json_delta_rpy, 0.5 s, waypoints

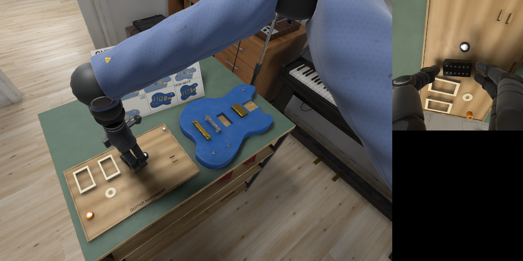R 728 117 59, 0 0 -100, -93 -36 0, 80, tips 0 -52 177, 15 50 178, -15 51 178. Base. Camera 328 86 699, 51 -30 -81, -44 -90 5

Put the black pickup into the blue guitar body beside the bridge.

{"arm": {"position": {"x": 0.3, "y": 0.4, "z": -12.2}, "rotation": {"roll": 0.0, "pitch": -0.1, "yaw": 0.0}, "thumb": {"thumb_x": 0.0, "thumb_y": -0.3, "thumb_z": 0.0}, "index": {"index_x": 0.0, "index_y": 0.1, "index_z": 0.0}, "middle": {"middle_x": 0.0, "middle_y": 0.3, "middle_z": 0.0}}}
